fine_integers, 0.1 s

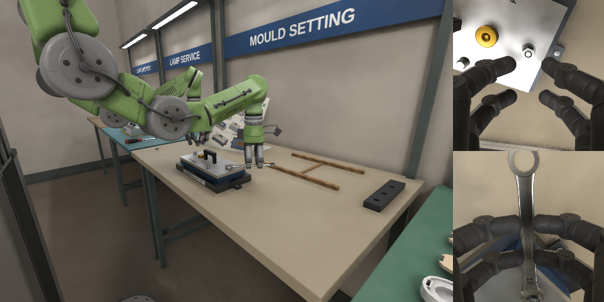R 544 -155 58, 1 2 -100, -61 -79 -2, 7, tips 18 -12 130, 18 11 130, -18 12 131, -18 -12 131. L 486 126 108, -1 0 -100, -35 94 1, 23, tips 19 19 146, 18 -20 147, -18 -19 146, -18 19 147. Base. Camera 62 -655 325, 57 77 -29, 80 -60 -3
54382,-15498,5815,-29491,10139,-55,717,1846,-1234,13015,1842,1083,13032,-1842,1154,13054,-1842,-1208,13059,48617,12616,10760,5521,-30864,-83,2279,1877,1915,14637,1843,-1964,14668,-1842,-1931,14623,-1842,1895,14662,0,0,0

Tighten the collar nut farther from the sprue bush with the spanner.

54285,-15727,5836,-29358,10526,-44,0,1846,-1033,12910,1842,680,12822,-1842,644,12836,-1842,-525,12671,48622,12613,10764,5521,-30866,-79,2274,1854,1985,14720,1842,-1958,14683,-1842,-1943,14618,-1842,1892,14671,-4,16,2
